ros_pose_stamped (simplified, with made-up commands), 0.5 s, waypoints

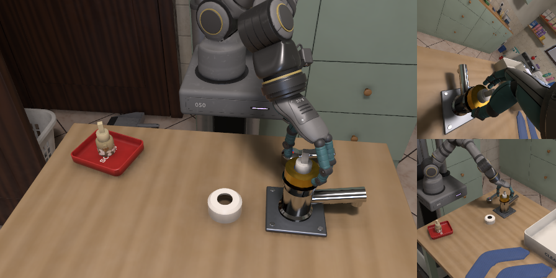R 544 185 113, 0 0 -100, 79 61 0, 56, tips 10 4 104, 20 71 105, 4 73 106. Camera 985 105 516, -76 -12 -63, -14 99 -3
pose: {position: {x: 0.5436, y: 0.1851, z: 0.1131}, orientation: {x: 0.439, y: 0.898, z: 0.001, w: 0.001}}
gripper: {position: 0.0557}
thumb: {thumb_x: 0.0100, thumb_y: 0.0041, thumb_z: 0.1044}
index: {index_x: 0.0199, index_y: 0.0712, index_z: 0.1054}
middle: {middle_x: 0.0042, middle_y: 0.0734, middle_z: 0.1055}

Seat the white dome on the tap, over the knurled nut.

pose: {position: {x: 0.5499, y: 0.1198, z: 0.1181}, orientation: {x: 0.480, y: 0.877, z: 0.003, w: 0.001}}
gripper: {position: 0.0803}
thumb: {thumb_x: 0.0124, thumb_y: -0.0104, thumb_z: 0.1035}
index: {index_x: 0.0177, index_y: 0.0884, index_z: 0.1045}
middle: {middle_x: 0.0032, middle_y: 0.0895, middle_z: 0.1056}
